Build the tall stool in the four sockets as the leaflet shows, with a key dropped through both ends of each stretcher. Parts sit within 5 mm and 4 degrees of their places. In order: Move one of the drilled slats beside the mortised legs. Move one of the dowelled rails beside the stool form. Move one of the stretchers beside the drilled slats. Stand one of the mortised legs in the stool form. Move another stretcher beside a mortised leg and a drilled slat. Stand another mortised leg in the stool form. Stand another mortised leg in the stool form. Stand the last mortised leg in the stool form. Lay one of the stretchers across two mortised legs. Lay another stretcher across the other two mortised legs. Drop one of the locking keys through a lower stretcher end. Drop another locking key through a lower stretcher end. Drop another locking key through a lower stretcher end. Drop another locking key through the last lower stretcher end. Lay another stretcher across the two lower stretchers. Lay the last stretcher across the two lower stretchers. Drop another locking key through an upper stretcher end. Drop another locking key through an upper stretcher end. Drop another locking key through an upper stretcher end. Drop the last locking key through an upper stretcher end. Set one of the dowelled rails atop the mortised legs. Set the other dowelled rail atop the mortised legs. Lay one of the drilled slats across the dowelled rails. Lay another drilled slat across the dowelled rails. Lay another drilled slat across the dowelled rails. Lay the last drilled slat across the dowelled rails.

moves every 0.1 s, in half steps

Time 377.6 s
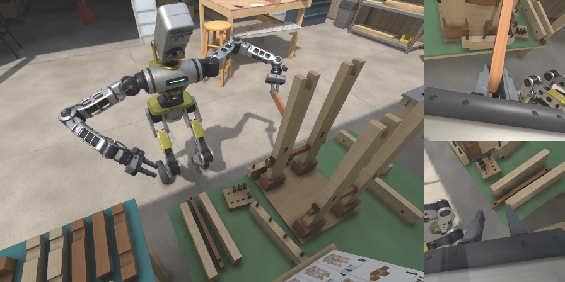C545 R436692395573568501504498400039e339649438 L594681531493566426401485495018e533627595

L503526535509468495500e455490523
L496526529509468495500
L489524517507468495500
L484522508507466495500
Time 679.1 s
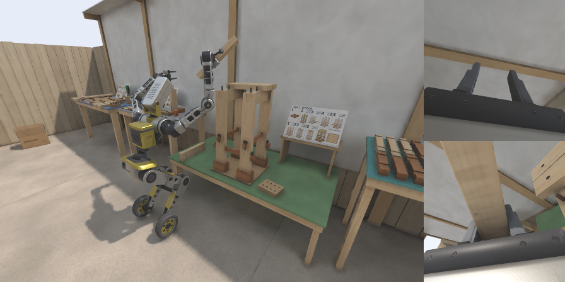C522 R505491601527508596561576477038e489557550 L405517739574494567495400497052e316567678

R551542486516516523500
R553544486516516523500
R551542488516516523500
R551542488514516523500
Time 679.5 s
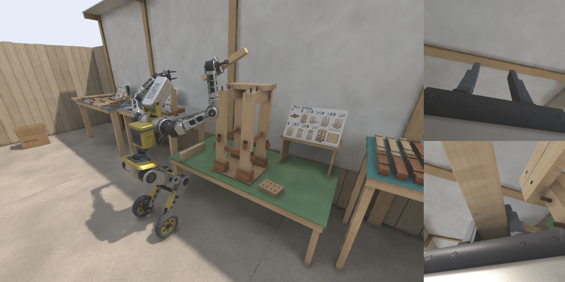C522 R516501599538502593543588481038e497570546 L405517739574495567495400497052e316567678

R551542486514516523500
R551542486516518523500
R551544486516518523500
R551544488514516523500
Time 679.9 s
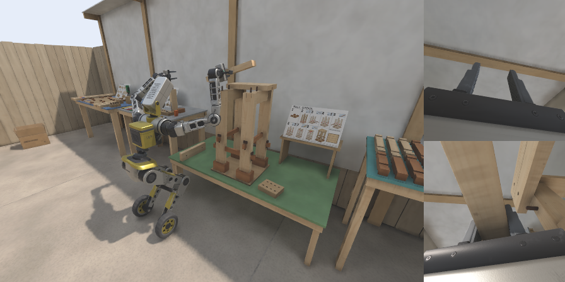C522 R528511596550499587523596487038e500582541 L405517739574494567495400497052e316567678

R551542486514516523500
R551542486516518523500
R549542486516516521500
R541536489513512517500
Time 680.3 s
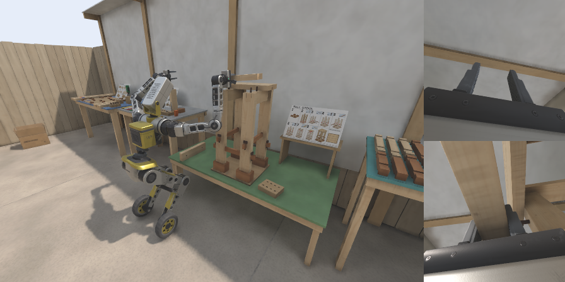C522 R539520593560499580505600497038e502591536 L405517739574494567495400497052e316567677

R531526492507510513500
R520516503504506506500
R515512513
R511508515
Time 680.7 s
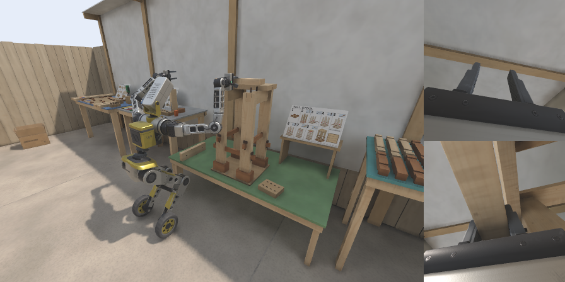C522 R543524594563500578500600500038e502594534 L405517739574494567495400497052e316567677

R507504511
R502500504
hold
hold
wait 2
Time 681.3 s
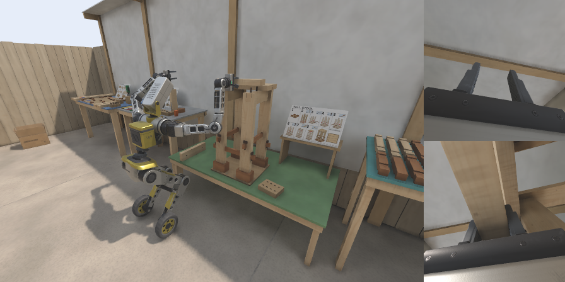C522 R544525595563500578500600500038e502595535 L405517739574494567495400497052e316567677

R507498511
R516500523
R522502532
R520500528
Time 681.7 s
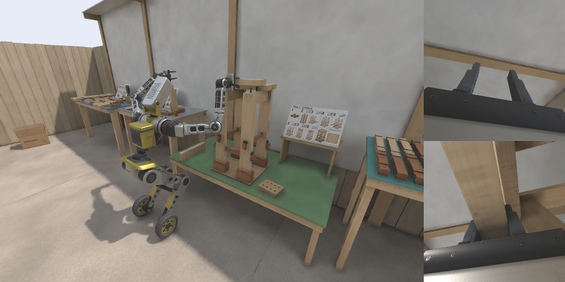C522 R547526599562500578500600499038e502594537 L405517739574494567495400497052e316567678

R518500525
R516500521
R511500517
R507498511
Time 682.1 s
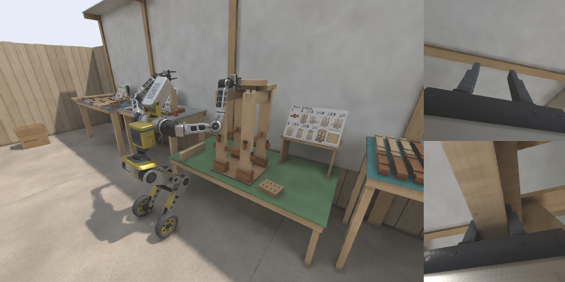C522 R551526604563500578500600499038e502594541 L405517739574495567495400497052e316567678

R504496506
hold
hold
R498498500
hold
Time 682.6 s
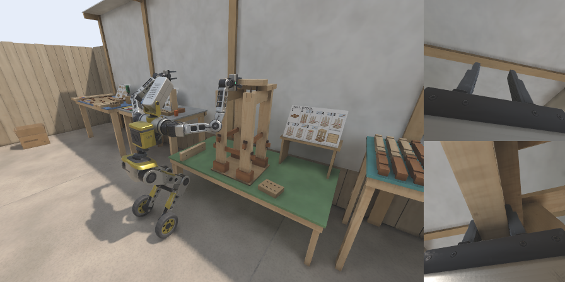C522 R552526605563500578500600499038e502594541 L405517739574494567495400497052e316567678

R498502500
R498506500
R498510500
R498510500
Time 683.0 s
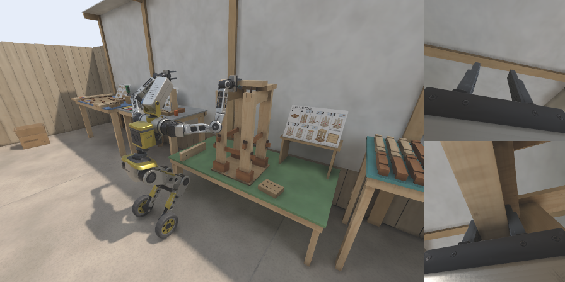C522 R552529605563500578500600499038e503595540 L405517739574494567495400497052e316567678

R500508500
R500508500
hold
R498506500
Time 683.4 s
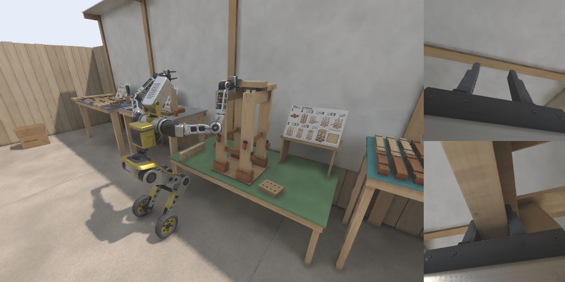C522 R552529605563499578501600501038e503597539 L405517739574494567495400497052e316567678

hold
hold
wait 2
R496494500
R496492500
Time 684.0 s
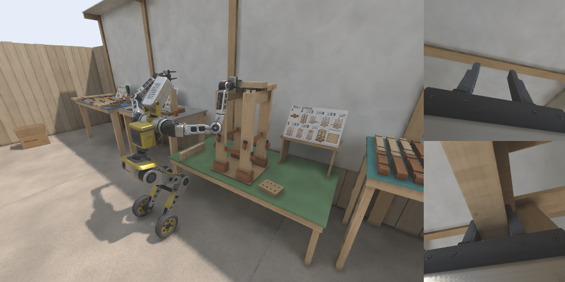C522 R552530605563501578500600499038e503597539 L405517739574495567495400497052e316567678

hold
hold
hold
R496510500
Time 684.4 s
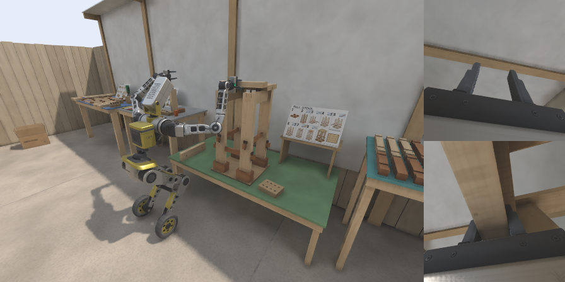C522 R552530605563500578500600500038e503597539 L405517739574494567495400497052e316567677

R494524500e501526490
R496528500e499528488
R496520502502500500500
R496512502
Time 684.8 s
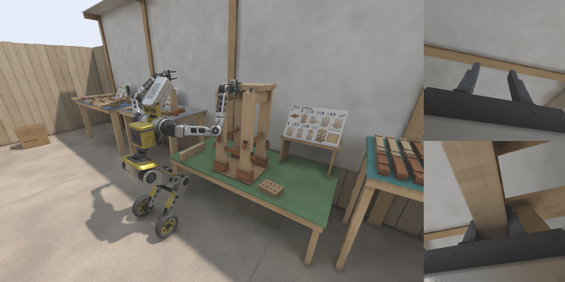C522 R552536605563499578500600501038e502601537 L405517739574495567495400497052e316568677

R496508500
R498504500
hold
hold
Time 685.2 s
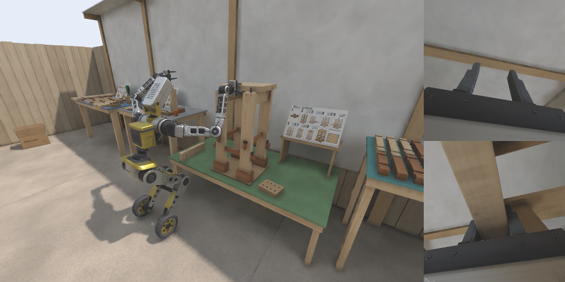C522 R552536605563499578500600501038e502602536 L405517739574494567495400497052e316567677

hold
R496498500500498500514
R496500500
R496500500500500500500
hold
